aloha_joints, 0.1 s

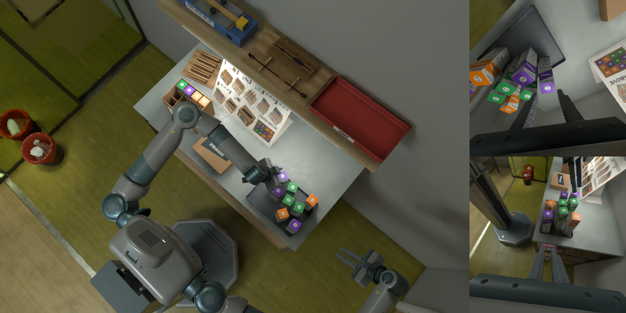R joints 89 78 -80 83 -56 96 -82, 525 -508 263, -2 57 -82, 100 4 0, 16. L joints 105 7 -107 104 71 -62 78, 627 -121 201, 45 -23 -86, 45 90 -1, 51. Torso joints 753. Base. Camera 275 -261 1723, 17 22 -96, 68 -74 -5
[1.838, 0.130, -1.867, 1.807, 1.234, -1.087, 1.360, 0.40, 1.557, 1.359, -1.388, 1.454, -0.982, 1.674, -1.435, 0.12, 0.753, 0.000, 0.000, 0.000]

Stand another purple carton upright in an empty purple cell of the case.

[1.819, 0.127, -1.879, 1.801, 1.218, -1.081, 1.352, 0.40, 1.557, 1.358, -1.388, 1.454, -0.982, 1.674, -1.435, 0.12, 0.753, 0.000, 0.000, 0.000]
